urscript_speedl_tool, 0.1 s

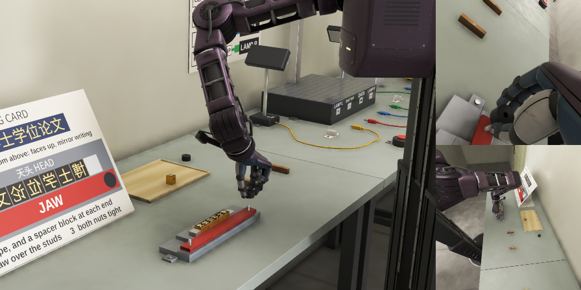R 85 580 1452, 0 100 0, 67 0 75, 18, tips 12 23 104, 20 53 105, 5 54 105, -8 36 47, -18 35 42. Base. Camera 1448, 1 31 95, 100 -3 0

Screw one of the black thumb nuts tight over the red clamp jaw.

speedl(in_tool([-0.009, -0.014, 0.030, -0.05, 0.01, -0.08]), a=5)
rq_move(246)
set_thumb([0.000, 0.000, 0.000])
set_index([0.000, 0.000, 0.000])
set_middle([0.001, 0.001, 0.009])
set_ring([0.000, 0.000, 0.000])
set_little([0.000, 0.000, 0.000])
set_base([0.000, 0.000, 0.00])
